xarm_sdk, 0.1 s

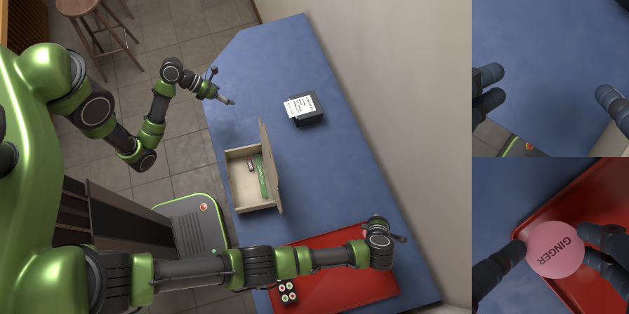R 803 -277 61, 19 -4 -98, -54 -84 -7, 42, tips 0 -28 145, 12 30 147, -12 31 146. L 440 347 189, 48 14 -87, 49 -86 13, 76, tips 0 47 145, 12 -46 147, -12 -46 147. Base. Camera 411 -268 1137, 1 35 -93, 96 -27 -9
right.set_servo_cartesian([803.0, -277.2, 60.6, -176.1, -10.3, -33.7])
right.set_gripper_position(280)
right.move_thumb(0.0, -28.4, 145.1)
right.move_index(11.5, 29.7, 146.6)
right.move_middle(-11.5, 31.0, 146.4)
left.set_servo_cartesian([439.8, 347.2, 189.0, 171.4, -28.8, 33.6])
left.set_gripper_position(511)
left.move_thumb(0.0, 47.0, 145.3)
left.move_index(11.5, -45.9, 146.7)
left.move_middle(-11.5, -45.7, 146.8)
base.move(0.0, 0.0, 0.0)

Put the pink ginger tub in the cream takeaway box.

right.set_servo_cartesian([801.8, -277.2, 71.9, -176.2, -10.1, -33.7])
right.set_gripper_position(183)
right.move_thumb(0.0, -19.8, 143.1)
right.move_index(11.5, 19.6, 144.7)
right.move_middle(-11.5, 25.0, 145.8)
left.set_servo_cartesian([438.9, 347.2, 189.3, 171.3, -28.9, 33.7])
left.set_gripper_position(515)
left.move_thumb(0.0, 46.8, 145.3)
left.move_index(11.5, -45.7, 146.7)
left.move_middle(-11.5, -46.1, 146.8)
base.move(-0.1, 0.0, 0.0)
